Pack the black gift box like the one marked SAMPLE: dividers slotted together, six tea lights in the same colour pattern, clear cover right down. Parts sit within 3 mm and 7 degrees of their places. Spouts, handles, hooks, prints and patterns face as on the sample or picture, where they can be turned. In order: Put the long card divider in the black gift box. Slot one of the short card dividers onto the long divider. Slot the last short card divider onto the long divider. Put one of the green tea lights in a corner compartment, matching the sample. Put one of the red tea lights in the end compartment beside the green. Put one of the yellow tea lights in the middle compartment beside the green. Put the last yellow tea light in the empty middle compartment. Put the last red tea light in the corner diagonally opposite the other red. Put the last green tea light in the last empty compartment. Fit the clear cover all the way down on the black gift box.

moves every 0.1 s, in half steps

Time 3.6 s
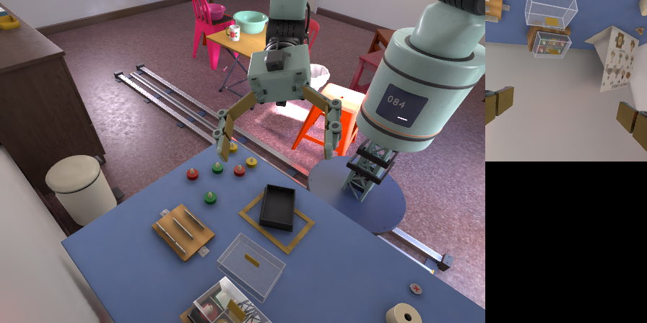C546 R517580330487525404593470480176e530441412

R500500500500500500460
R497500499502498499460
R495502498503492498460
R492504498505484497460
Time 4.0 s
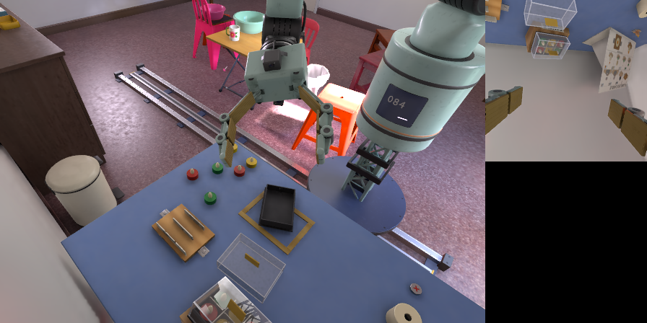C546 R516580330491527404594469483146e530440412

R485506497511476496460
R482506496517470497460
R482506496523470501460
R481508499528472505460
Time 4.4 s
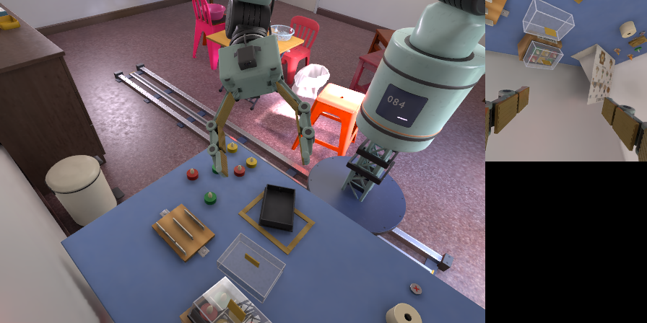C546 R513582329512538408595469500129e531437416

R483506498528474509460
R482508496529476511460
R484506495532480512460
R482506496532482516460
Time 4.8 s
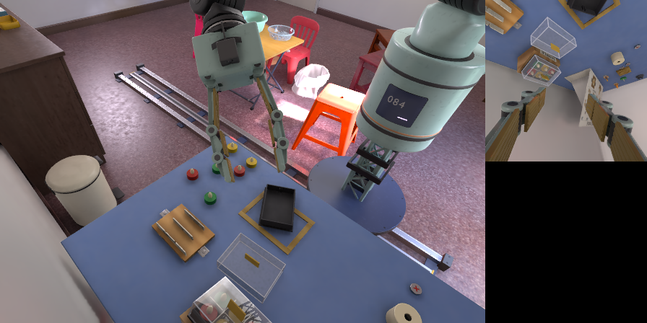C546 R509584328524558422596475511071e537430414

R483506498533484518460
R484508495533486518460
R484506495532486521470
R484506495532488524500
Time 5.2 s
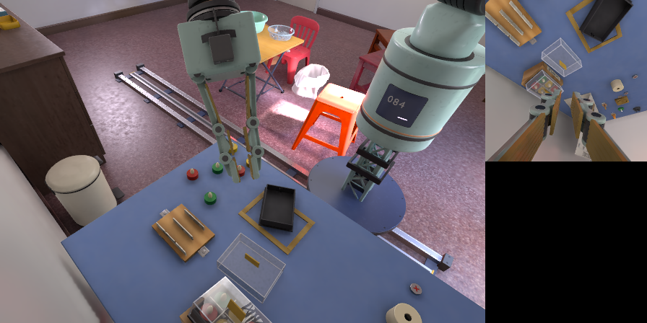C546 R505585328523577440597485519020e546424408

R485508497532488524500
R485508497530490525500
R482508496529490527500
R482508496528490530500
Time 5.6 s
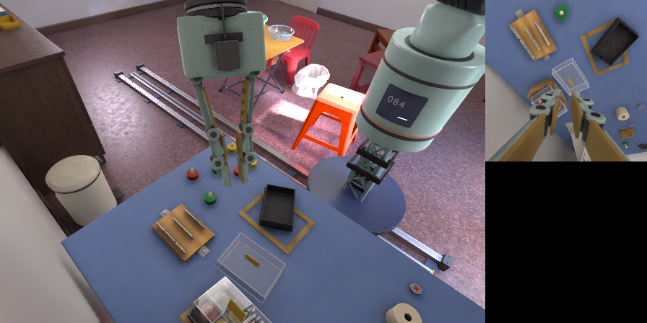C546 R500587327512591459597499526020e554420400

R482508496526492531500
R482508496525492532500
R482508496523492533500
R479510496520492535500
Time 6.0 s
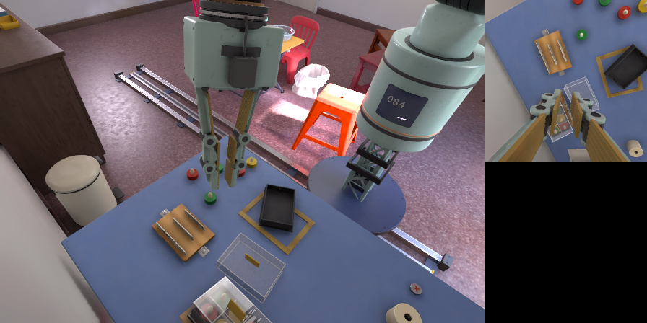C546 R495588326493596475593516533020e562417393

R477510497513490536500
R479510496506490536500
R480512497497490536500
R484510495490492535500
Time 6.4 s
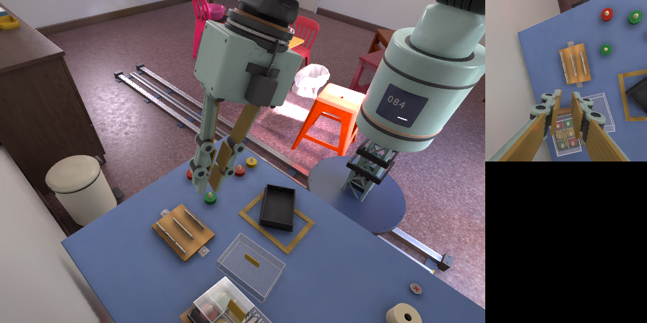C546 R489590325470592474583538540020e567415388

R486510499486494536500
R487508501490492531500
R484510504499492526500
R482510501506494524500
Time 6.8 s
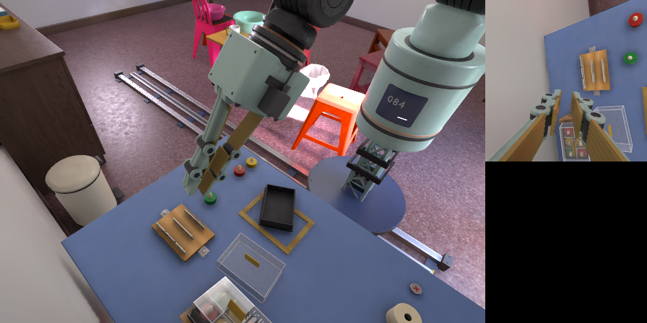C546 R486591324453582468570557542020e568416386

R483510498511496524500
R481510499515498523500
R481510499522498522500
R481510499526498522500
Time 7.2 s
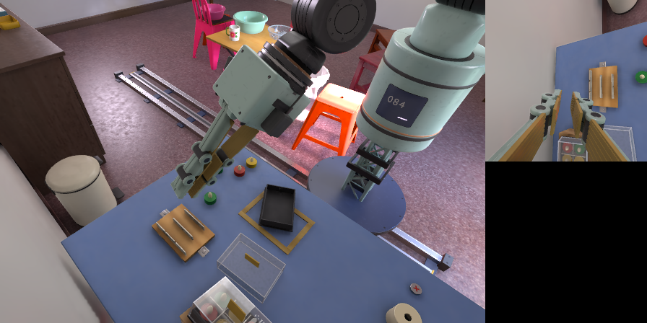C546 R481592323441577475559562552020e568420379

R481510499530498520500
R483512498533500518500
R483510498535502517500
R481510499536504514500
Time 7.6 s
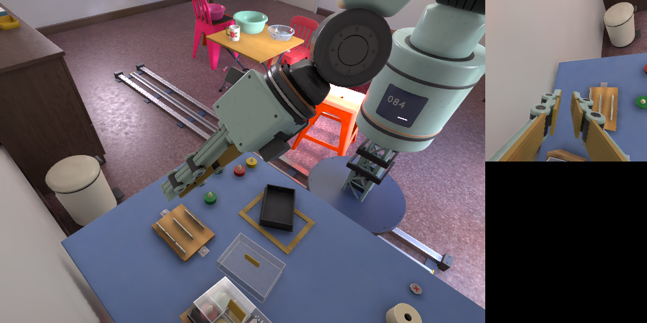C546 R476594323432572492551555566020e570426369

R480514497536506512500
R482516496538508506500
R482520496537510500500
R480524497536512494500
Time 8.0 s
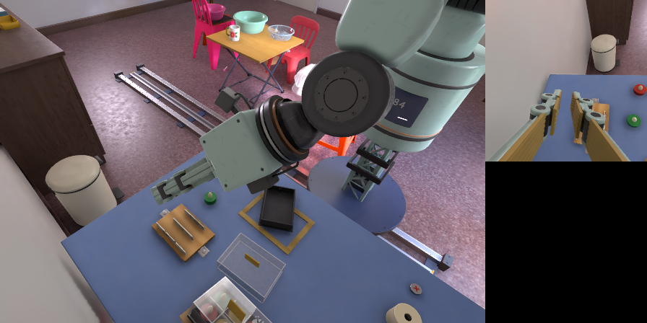C546 R472597322431570515554537576020e571436358

R479532496532512487500
R483540494527512483500
R486546496518508483500
R492544498509504488500
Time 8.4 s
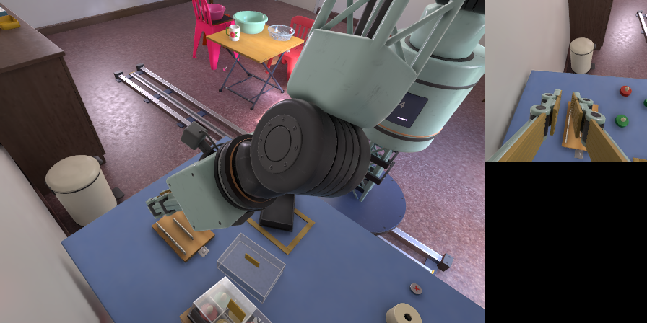C546 R468606321442574533563515576020e566449350

R496532500503502496500
R499522498
R500512500
R500506500
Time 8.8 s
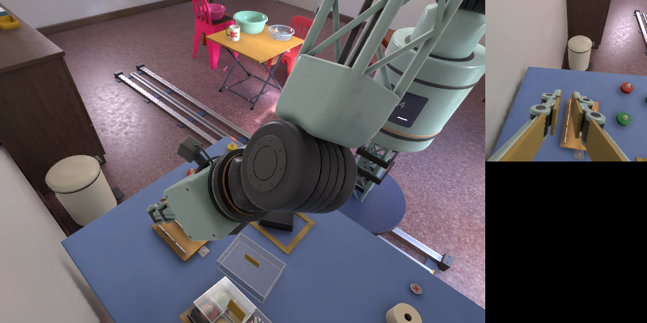C546 R468610321443574534564514576020e564454348

hold
hold
hold
R500508500501500497500
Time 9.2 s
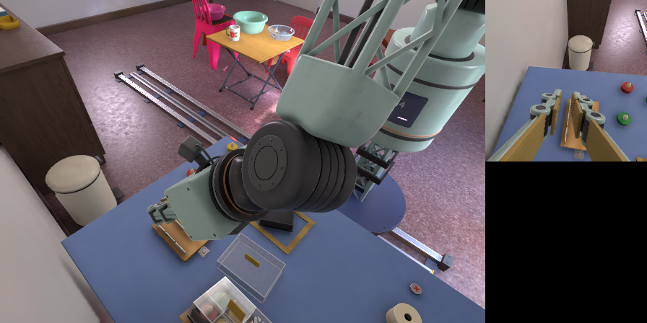C546 R468610321443575534563515576020e564454348

R498520501502502495500
R498538501501502490500
R497552499502502487500
R497566499503502485500
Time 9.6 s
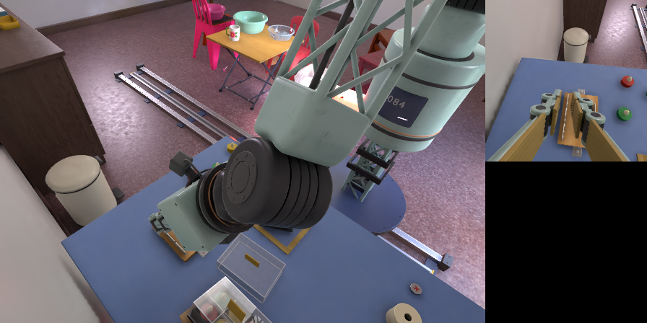C546 R468619321449578536566508575020e560460347

R497574499505502484500
R497564499502502487500
R499550498500502491500
R500534500499500494500
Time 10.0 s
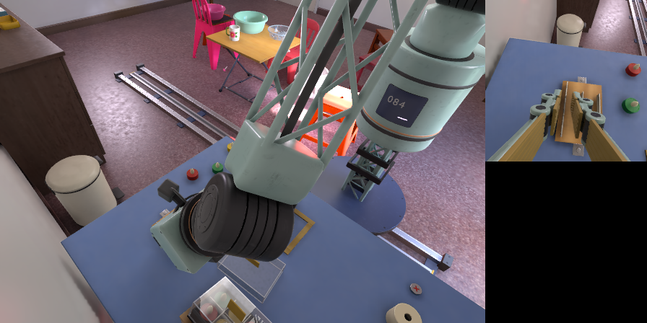C546 R467632321457582539568500574020e555472345

R500524500
R500514500
R500506500
hold
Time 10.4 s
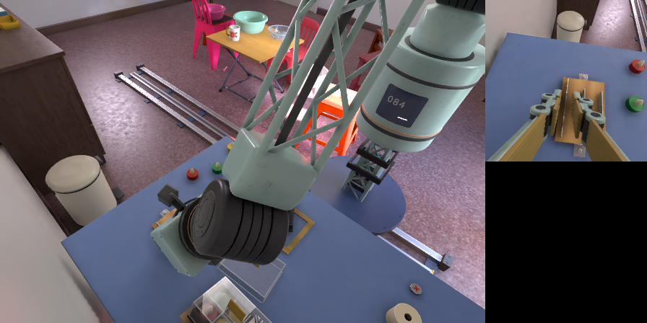C546 R467635321458582539567500574020e554475344

R500500500500500500500
hold
R500500500500500500480
hold
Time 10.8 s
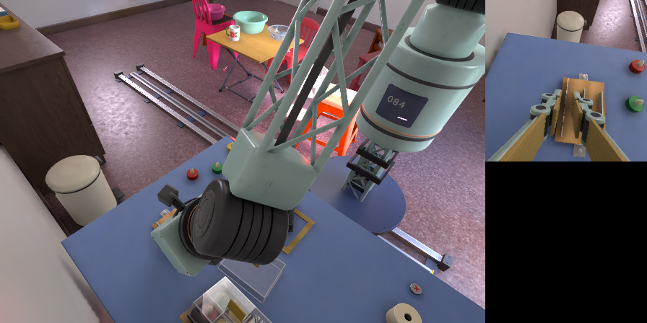C546 R467635321458582539567500574015e554475344

hold
hold
hold
hold
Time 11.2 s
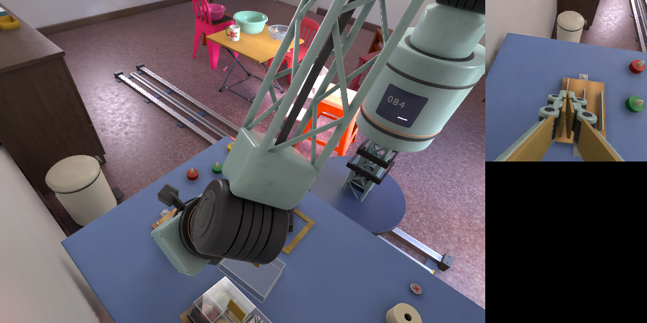C546 R467635321458582539567500574000e554475344

hold
hold
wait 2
R500490500
R502480499500498500500
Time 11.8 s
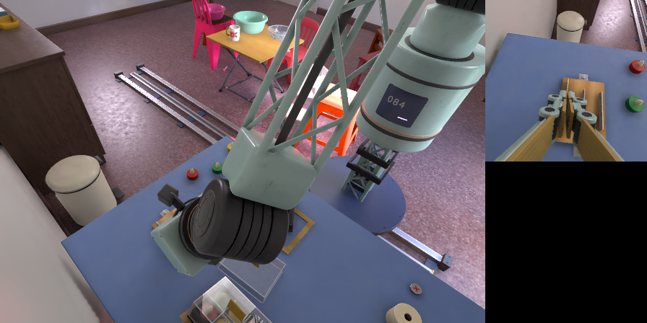C546 R467634321458582539567500574000e554474345

R508470502500492500500
R516468507500484500500
R526470513502476499500
R534476515502468499500
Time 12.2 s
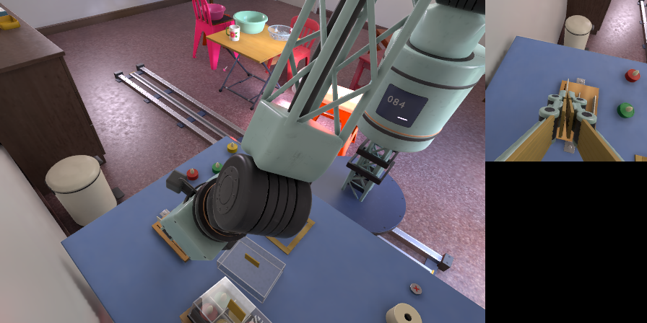C546 R471628323453582533558500581000e557464347

R537484516502466499500
R539488517502466499500
R538492515502466499500
R537492516502466499500
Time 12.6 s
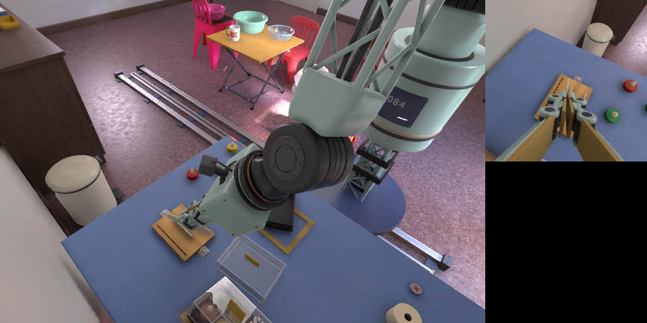C546 R479625326445581520534500594000e562452351

R537494516501466497500
R537496516501466497500
R537498516501466497500
R536498514502466499500
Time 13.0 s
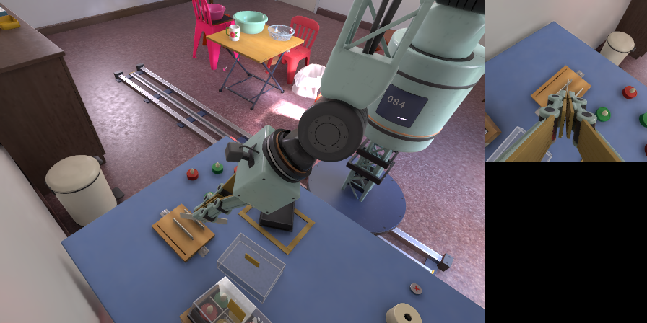C546 R487624329441581505508499600000e564445356

R537498516502466499500
R536500514502466499500
R536500514502464499500
R536500514501464497500
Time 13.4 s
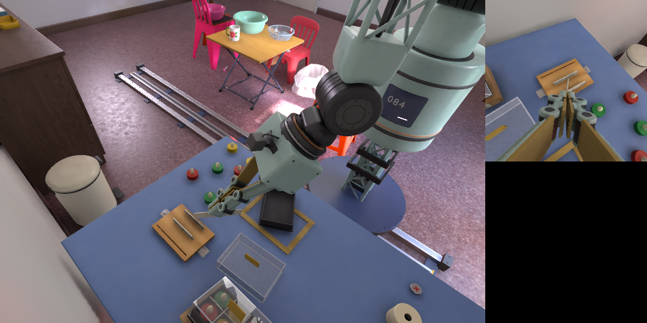C546 R495624333441581491481498598000e563441360

R537500516501464497500
R537500516501464497500
R536500514500464500500
R537500516499464498500
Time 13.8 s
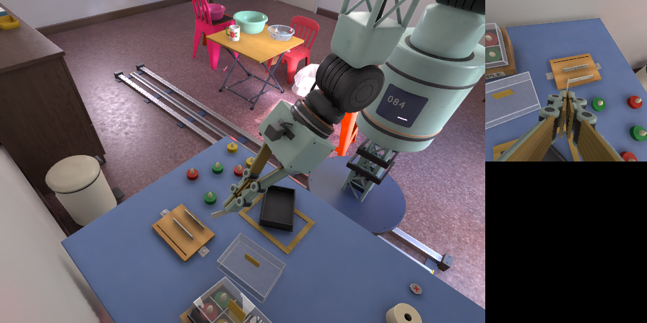C546 R503623336446581477456496590000e560438366

R537500514499462498500
R536500514499462498500
R536502514499462498500
R537502516501462497500
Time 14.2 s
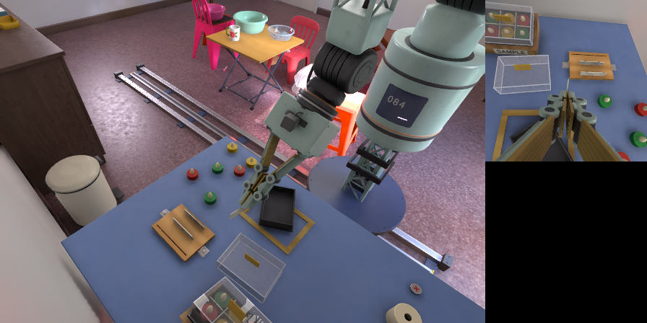C546 R512623339454581463434496575000e555437373

R536502514501462497500
R534502515499462498500
R535504517499462498500
R537504516499462498500
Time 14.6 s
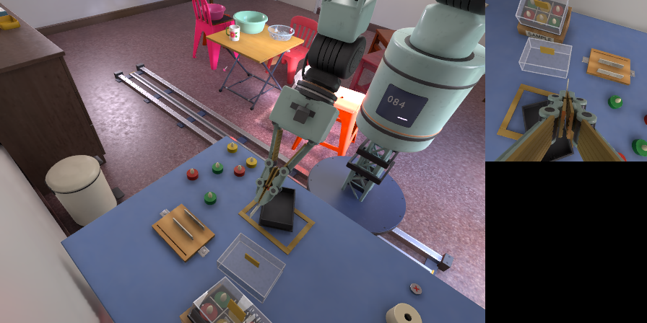C546 R521624343466581453416495554000e548437381

R536504514499462498500
R535506517499462498500
R531508515499466498500
R525508511499470498500
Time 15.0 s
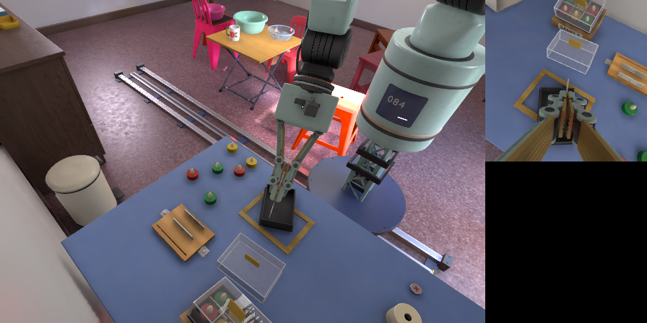C546 R529625346479582446405495530000e543438389

R518508508500478500500
R510508506500486500500
R504510503500492500500
R500508500
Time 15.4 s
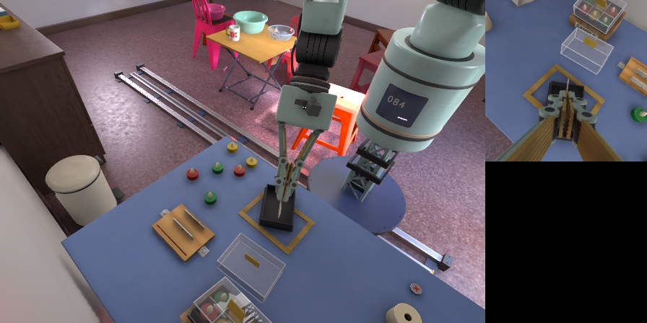C546 R532627348486582444402495518000e539440392

hold
hold
hold
R497502499500500496500
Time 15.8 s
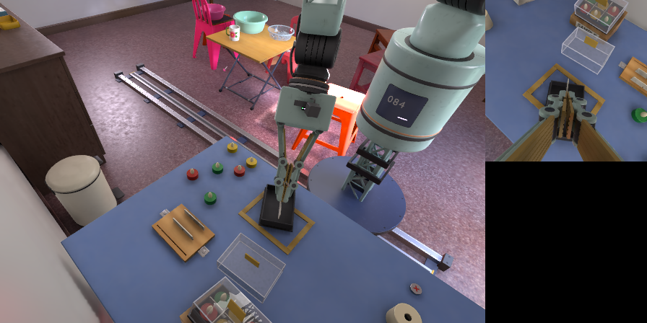C546 R532627347486582444402495518000e539440392

R496506500501500493500
R496512500501500493500
R496516500499502494500
R497520499
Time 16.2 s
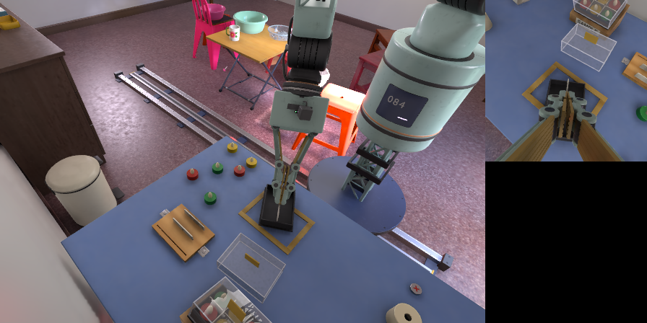C546 R531630347490582444402501519000e537442393

R500522500
R500520500
R500516500
R500510500
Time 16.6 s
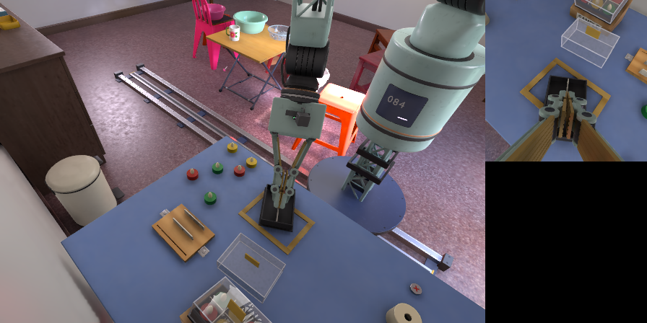C546 R531634347490582444402501519000e534446392

R500506500
hold
hold
R499502498500500500510
R499502498500500500509
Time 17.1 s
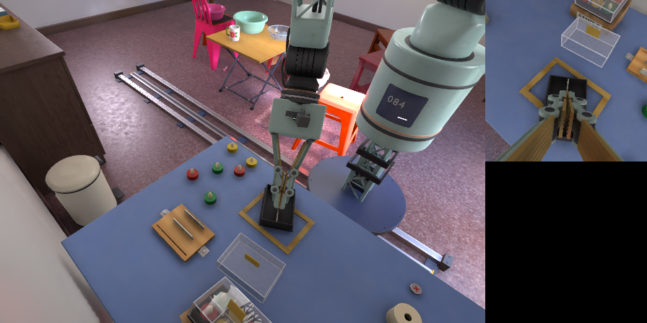C546 R531634347490582444402500519000e534447392

hold
hold
hold
hold
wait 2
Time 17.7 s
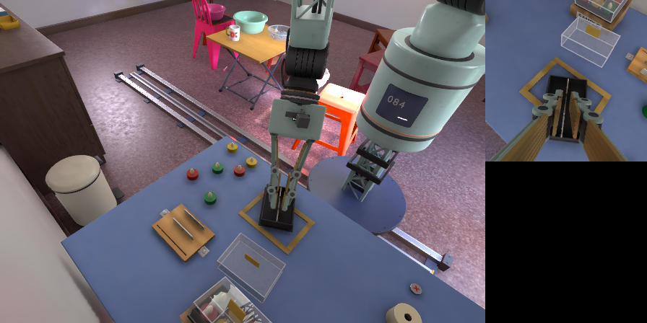C546 R531635347490582444402500519015e534447392

R500490500
R498478501
R494464501500506500500
R487460498502516499500
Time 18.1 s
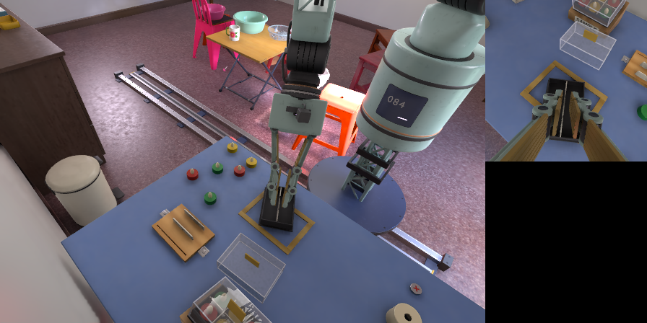C546 R530630347488582444402500521015e537443393

R478464494502526499500
R471472493500532500505
R466480492500536500500
R467484493501538502500
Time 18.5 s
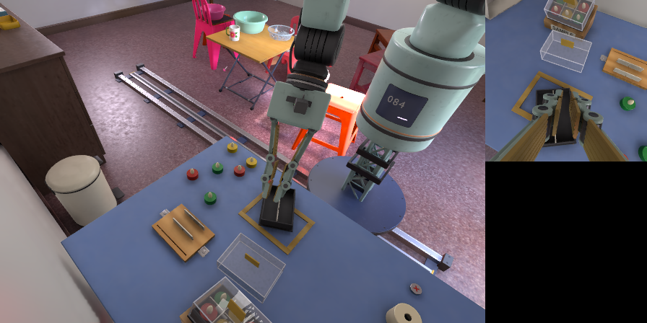C546 R524623346477582448409502542015e544436390

R466490492501538502500
R467492491501538502500
R466492492502538503500
R466494492502538503500
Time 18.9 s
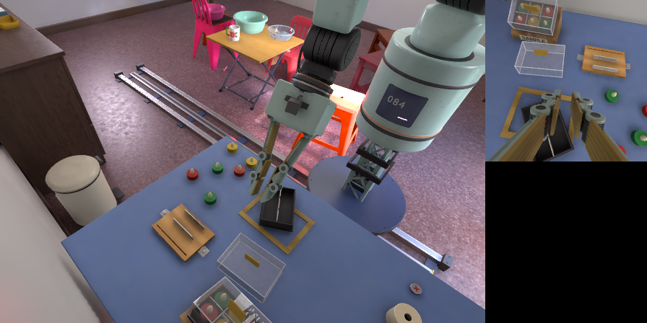C546 R517621345464582456424502565020e550434383

R467496493502538503500
R467496493501538502500
R468496492501538502500
R467498493504538503500
